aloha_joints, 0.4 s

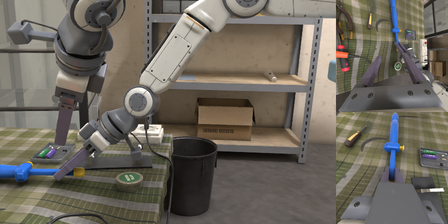R joints -10 77 68 21 -13 -16, 977 -86 445, 74 4 -67, 6 -100 0, 15. L joints 0 53 75 51 40 151, 903 62 612, 35 -50 -79, 3 -84 54, 65. Torso joints 387. Camera 696 609 780, 6 -96 -26, -100 -7 1
[-0.001, 0.932, 1.301, 0.893, 0.700, 2.632, 0.81, -0.169, 1.343, 1.185, 0.360, -0.230, -0.280, 0.18, 0.387]

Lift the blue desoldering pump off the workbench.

[-0.045, 0.942, 1.313, 0.915, 0.652, 2.649, 0.81, -0.208, 1.089, 1.586, 0.298, -0.381, -0.181, 0.00, 0.387]
